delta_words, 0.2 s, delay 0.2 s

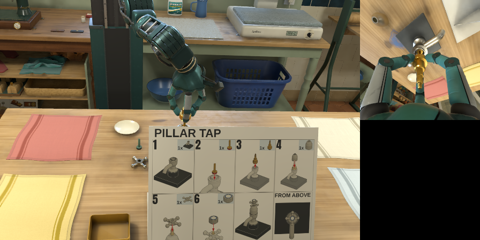R 53 533 839, 0 100 0, -86 0 -51, 28, tips 0 -22 152, 19 11 152, -20 12 151. Base. Camera 716, 4 55 83, 100 -7 0

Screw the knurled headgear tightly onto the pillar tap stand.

R down 27 close 15t500514494i481489490m519489490 B500500500
